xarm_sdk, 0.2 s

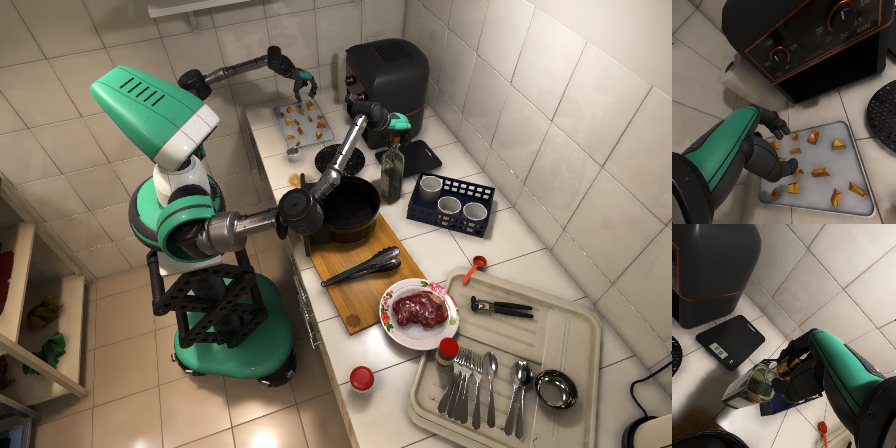R 689 -90 263, 13 4 -99, 96 25 13, 22, tips 15 27 124, 21 64 126, 4 64 126, -12 56 122, -28 58 109. L 548 392 168, -1 0 -100, -95 -30 1, 40, tips 15 -19 124, 24 -74 125, 7 -74 125, -10 -40 66, -22 -39 60. Base. Camera 170 -998 1123, 20 60 -77, 93 -36 -4
right.set_servo_cartesian([689.2, -89.9, 263.5, 172.4, -0.2, 104.9])
right.set_gripper_position(194)
right.move_thumb(15.2, 26.9, 124.4)
right.move_index(21.4, 63.7, 126.3)
right.move_middle(3.8, 64.0, 125.6)
right.move_ring(-12.4, 56.3, 121.8)
right.move_little(-28.0, 57.8, 109.2)
left.set_servo_cartesian([548.4, 392.1, 168.2, 179.4, 0.1, -72.3])
left.set_gripper_position(353)
left.move_thumb(15.2, -19.3, 124.1)
left.move_index(23.6, -74.2, 125.2)
left.move_middle(6.8, -74.1, 124.9)
left.move_ring(-9.9, -40.3, 66.2)
left.move_little(-21.5, -39.0, 59.8)
base.move(0.0, 0.0, 0.0)

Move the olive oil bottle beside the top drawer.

right.set_servo_cartesian([689.5, -90.3, 260.5, 172.6, -0.1, 104.8])
right.set_gripper_position(214)
right.move_thumb(15.2, 25.9, 124.4)
right.move_index(21.4, 65.7, 126.3)
right.move_middle(4.0, 65.4, 125.5)
right.move_ring(-12.4, 59.3, 121.8)
right.move_little(-28.0, 60.8, 109.2)
left.set_servo_cartesian([548.9, 391.9, 168.3, 179.4, 0.1, -72.3])
left.set_gripper_position(354)
left.move_thumb(15.3, -18.8, 124.3)
left.move_index(23.7, -73.9, 125.4)
left.move_middle(6.3, -73.9, 125.1)
left.move_ring(-10.2, -40.1, 66.4)
left.move_little(-20.4, -39.0, 59.8)
base.move(0.0, -0.2, 0.0)
